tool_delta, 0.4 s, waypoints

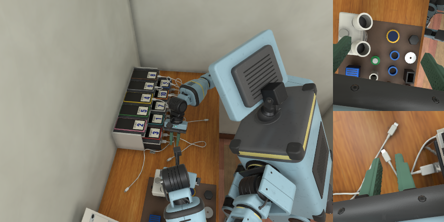R -9 1061 629, -11 86 -50, -98 0 21, 22. L 17 847 355, 10 91 40, 97 0 -24, 110. Base. Camera 1125, -4 78 62, 100 5 0

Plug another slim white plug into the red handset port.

R507491515521499462500 L500500500 B500500500
